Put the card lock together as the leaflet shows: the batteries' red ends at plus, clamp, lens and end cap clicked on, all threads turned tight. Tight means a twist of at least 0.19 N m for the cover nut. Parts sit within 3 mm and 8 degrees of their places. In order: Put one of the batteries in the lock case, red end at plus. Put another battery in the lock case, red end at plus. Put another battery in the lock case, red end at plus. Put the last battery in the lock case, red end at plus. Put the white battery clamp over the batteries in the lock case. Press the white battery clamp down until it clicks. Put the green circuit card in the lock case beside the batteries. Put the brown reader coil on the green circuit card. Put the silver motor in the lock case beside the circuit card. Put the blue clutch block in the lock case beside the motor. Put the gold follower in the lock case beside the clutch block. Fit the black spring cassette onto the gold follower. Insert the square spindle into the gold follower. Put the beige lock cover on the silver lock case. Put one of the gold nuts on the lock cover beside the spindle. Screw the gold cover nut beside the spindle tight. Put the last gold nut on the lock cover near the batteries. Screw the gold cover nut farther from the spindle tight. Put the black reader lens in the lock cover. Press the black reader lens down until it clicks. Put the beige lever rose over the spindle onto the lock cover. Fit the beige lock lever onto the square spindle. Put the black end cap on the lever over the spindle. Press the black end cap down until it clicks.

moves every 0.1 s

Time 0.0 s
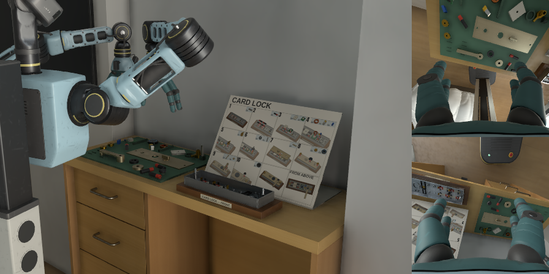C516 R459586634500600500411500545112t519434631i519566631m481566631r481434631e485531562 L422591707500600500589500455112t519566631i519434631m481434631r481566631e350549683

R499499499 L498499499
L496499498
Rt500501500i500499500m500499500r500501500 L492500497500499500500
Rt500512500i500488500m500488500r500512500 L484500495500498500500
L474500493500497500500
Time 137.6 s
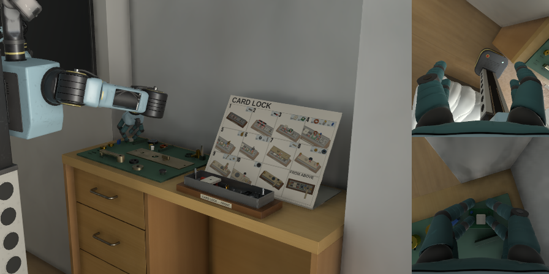C516 R416646766473586542584500554016t519484631i519516631m481517631r481482631e451592669 L314591755500600500598500482112t519566631i519434631m481434631r481566631e245567743

Ri500496500m500499500r500505500
Rr500505500
Rt500501499i500497499m500495498r500504499
Rt500504498i500493497m500490496r500508497
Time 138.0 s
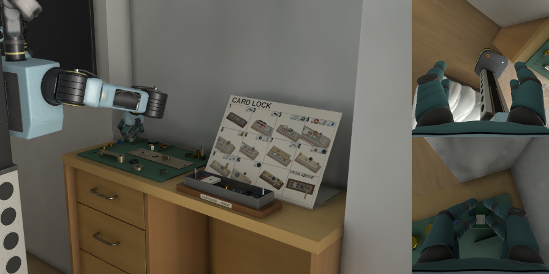C516 R416647766473586542584500554009t519488631i519513631m481516631r481485631e451592669 L314591755500600500598500482112t519566631i519434631m481434631r481566631e245567743

Rt500507497i500489495m500486495r500511495
Rm500486495
Rm500487495
Rt500501499
Rt500496501i500505502m500496499r500503499
hold
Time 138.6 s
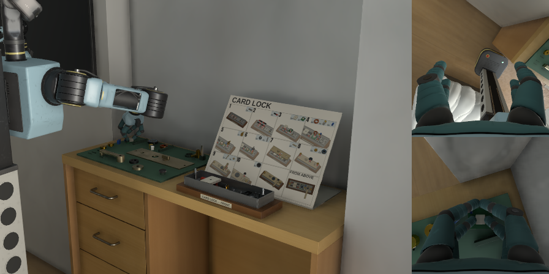C516 R416647766473586542584500554000t519492629i519506628m481515631r481485631e451592669 L314591755500600500598500482112t519566631i519434631m481434631r481566631e245567743

Rr500503499
R500497499t500501500i500498499m500491497r500508497
R500494499t500505498i500493497m500487495r500512495
R500491499
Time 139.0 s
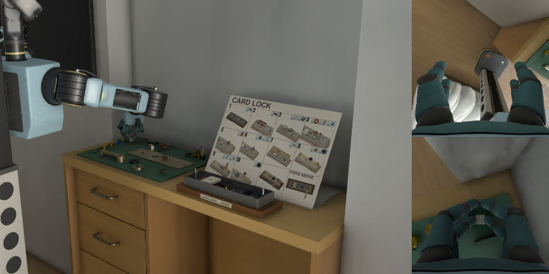C516 R416646766473586542584500554001t519490629i519507628m481515631r481485630e451592669 L314591755500600500598500482112t519566631i519434631m481434631r481566631e245567743

R500488498
R500486498r500511496
R500484499t500496502i500505502m500496499r500503499
R500486499
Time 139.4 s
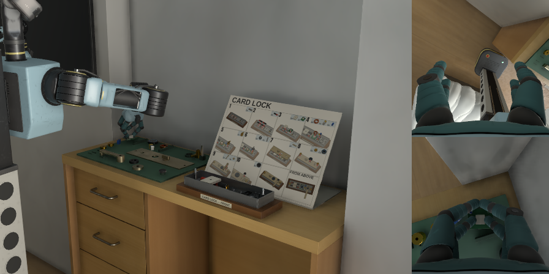C516 R416642766473586543584500554000t519492628i519506628m481514631r481485630e452590669 L314591755500600500598500482112t519566631i519434631m481434631r481566631e245567743

R500490499
Rt500502499i500498499m500491496r500508497
Rt500505498i500493497m500487495r500512496
hold
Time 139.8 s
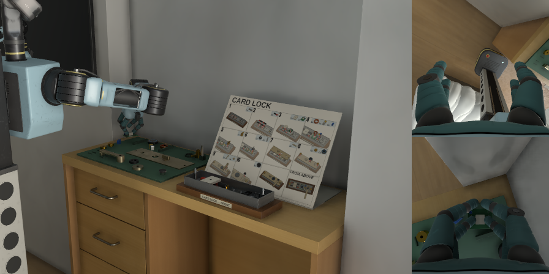C516 R416640766473586542584500554000t519491629i519507628m481514631r481484630e452589669 L314591755500600500598500482112t519566631i519434631m481434631r481566631e245567743

hold
R505487491500504500500t500499500i500501500m500492497r500508497
R511475481500509500500t500496501i500505502m500497499r500503499
R521467464500518500500e522481464
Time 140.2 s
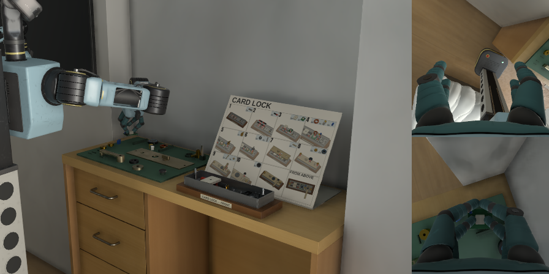C516 R417637764475586543586500550000t519491629i519507628m481514631r481484631e454588666 L314591755500600500598500482112t519566631i519434631m481434631r481566631e245567743

R530467449500525500500t500501500i500499500m500492497r500508497
R537472437500531500500t500505498i500494497m500487495r500513495
R541477432499534500500
R542482430499535501500t500503499m500488495r500512496
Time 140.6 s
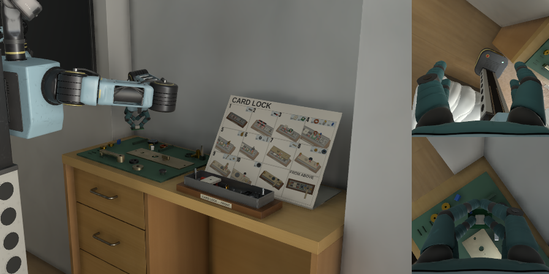C516 R428627747489586550598500522000t519492628i519506627m481514631r481485630e462582648 L314591755500600500598500482112t519566631i519434631m481434631r481566631e245567743

R542485430499536501500t500499501i500501501m500492497r500508498
R542488430499537500500t500496502i500505502m500497499r500503499
R543490429499537500500
R545492430499537500500t500501500i500499500m500492497r500508497
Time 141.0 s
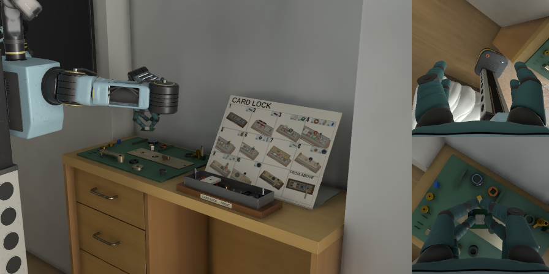C516 R443623724509586550598500481003t519489630i519508629m481514631r481484631e463578624 L314591755500600500598500482112t519566631i519434631m481434631r481566631e245567743

R546493431499537500500t500505498i500494497m500488495r500513495
R548495433498537500500t500505498
R550496434498537500500i500495498
R551497434499537500500t500499500i500501500m500492497r500508497
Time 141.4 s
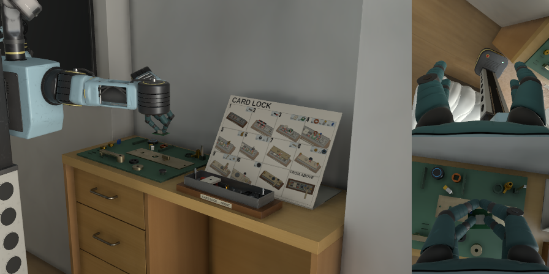C516 R459621702528586542582501443000t519492629i519506627m481514630r481485630e457574604 L314591755500600500598500482112t519566631i519434631m481434631r481566631e245566743

R550498433499537500500t500496501i500505502m500497499r500503499
R547499431499537500500e471490457
R544500429499537500500t500499500i500502501m500494498r500506498e470494463
R540501427499537500500t500503499i500495498m500489496r500511496
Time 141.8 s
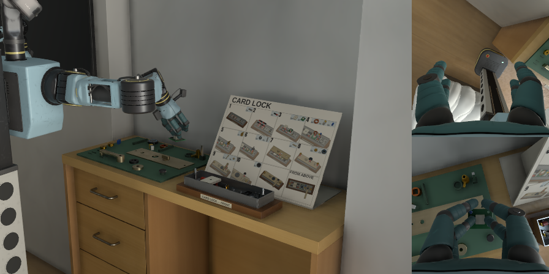C516 R475620681542587527553501415004t519489629i519509629m481515631r481484631e448570589 L314591755500600500598500482112t519566631i519434631m481434631r481566631e245566743

R537502425499537500500t500505498i500493497m500487495r500512495
R536503425499537500500
R537504425499538500500m500488495
R539505427499538500500t500499501i500501501m500492497r500508498e480496485
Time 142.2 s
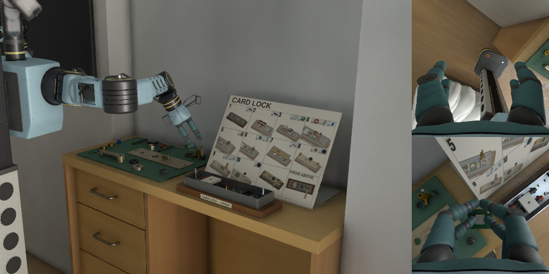C516 R488621657549587508515501401000t519492628i519505627m481514630r481485630e438568580 L314591755500600500598500482112t519566631i519434631m481434631r481566631e245566743

R541507427499538500500t500496502i500505502m500497499r500503499e485498489
R543509429499537500500e492501494
R544511429499537500500t500501500i500499500m500492497r500508497
R544514430499537500500t500505498i500494497m500488495r500513495
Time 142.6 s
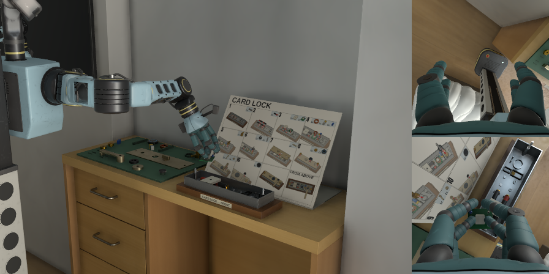C516 R502624634547587488474501404004t519489630i519509629m481514631r481484631e434567577 L314591755500600500598500482112t519566631i519434631m481434631r481566631e245566743

R542518432499536500500
R537522441499532499500r500512496
R530524451499526499500t500499500i500501500m500492497r500508497
R520522467499517499500t500496501i500505502m500497499r500503499
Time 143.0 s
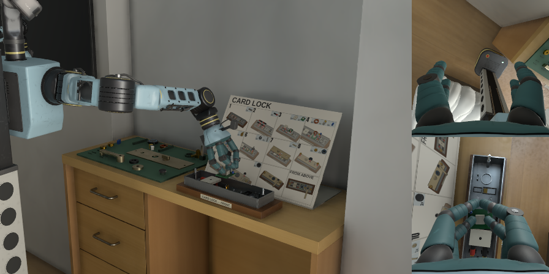C516 R515631614539588472441500420000t519492629i519506627m481514630r481484630e437567579 L314591755500600500598500482112t519566631i519434631m481434631r481566631e245566743

R511518480499510499500
R504513491t500501500i500499500m500492497r500508497
R501509497t500504499i500494498m500487496r500512496
R499506499t500505498m500488495e502505501
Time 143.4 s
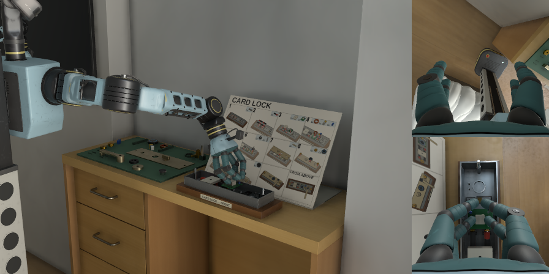C516 R518636609537587468434500425000t519491629i519507628m481514630r481484630e439568581 L314591755500600500598500482112t519566631i519434631m481434631r481566631e245566743

R499504499t500503499r500512496
R499502499
Rt500496501i500505502m500497499r500504499
R499500500
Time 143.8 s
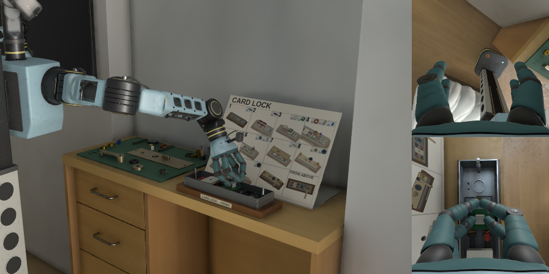C516 R518638609537587467434500425000t519492629i519506628m481514630r481484631e439569581 L314591755500600500598500482112t519566631i519434631m481434631r481566631e245566743

hold
Rt500501500i500498499m500492497r500508497
Rt500505498i500493497m500487495r500513495
hold
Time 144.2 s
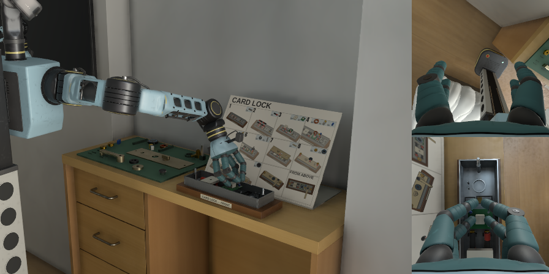C516 R518638609537587468434500425001t519490629i519507628m481514630r481484630e440569581 L314591755500600500598500482112t519566631i519434631m481434631r481566631e245566743

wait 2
Rt500496502i500505502m500497499r500503499
R498499500
hold
Rt500502499i500498499m500492497r500509497
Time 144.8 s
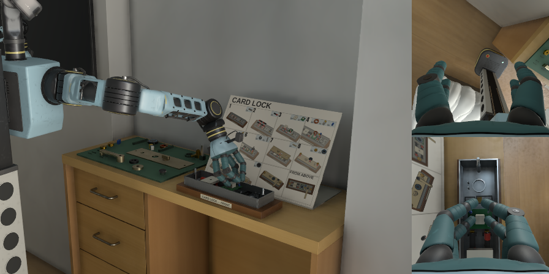C516 R517638609537587468434500425005t519489630i519509629m481514631r481484631e439569581 L314591755500600500598500482112t519566631i519434631m481434631r481566631e245566743

Rt500505498i500493497m500488495r500513496
hold
hold
Rt500499500i500501500m500492497r500508497
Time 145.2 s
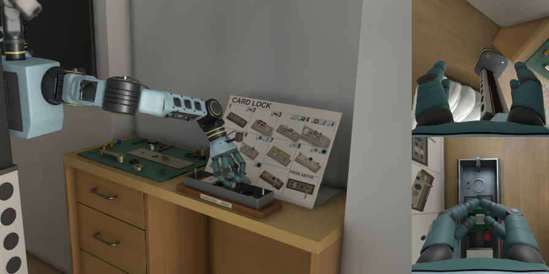C516 R517638609537587468434500425000t519492629i519505628m481514630r481485631e439569581 L314591755500600500598500482112t519566631i519434631m481434631r481566631e245566743

R500500500t500496501i500505502m500496499r500503499
R503501499501499500500
R504502498502499501500t500501500i500499500m500492497r500508497
R503503498t500505498i500494497m500487495r500512495
